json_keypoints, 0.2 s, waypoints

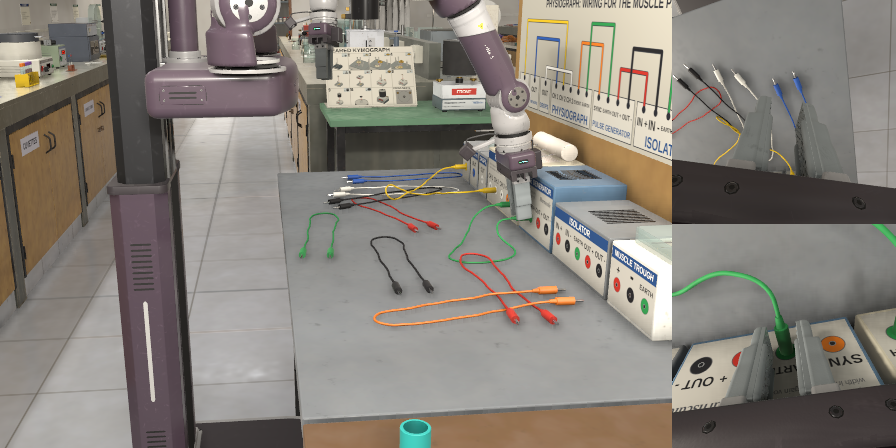R 572 -116 834, 17 1 -99, 0 100 1, 23. L 242 470 1047, -1 -19 -98, 42 89 -18, 24. Base. Camera 93 -1497 1217, 9 96 -28, 100 -9 -1
{"right": {"points": [552.4, -117.4, 952.2, 572.4, -137.7, 833.6, 572.3, -94.7, 834.1]}, "left": {"points": [243.4, 492.6, 1165.1, 250.9, 489.7, 1043.4, 232.4, 450.7, 1051.1]}, "base": [0.0, 0.0, 0.000]}

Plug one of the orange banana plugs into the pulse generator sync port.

{"right": {"points": [547.6, -128.2, 976.5, 566.4, -148.7, 857.8, 566.4, -105.7, 858.2]}, "left": {"points": [242.8, 492.5, 1165.3, 250.5, 489.6, 1043.6, 232.0, 450.5, 1051.3]}, "base": [-0.1, 0.0, 0.000]}
